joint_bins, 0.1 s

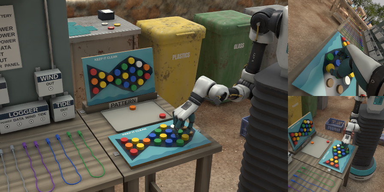R joints -3 5 115 -5 -70 15, 434 -280 51, 9 -3 -100, 97 -22 9, 29, tips 15 16 124, 15 76 125, 6 43 69, -10 40 60, -22 40 54. Torso joints 405. Base. Camera 1484 490 850, -65 -62 -44, -69 72 1

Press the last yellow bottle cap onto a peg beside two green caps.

128 128 125 129 132 126 75 128 128 128 128 128 128 128 128 128 128 128 128 128 128 129 128 128 128 128
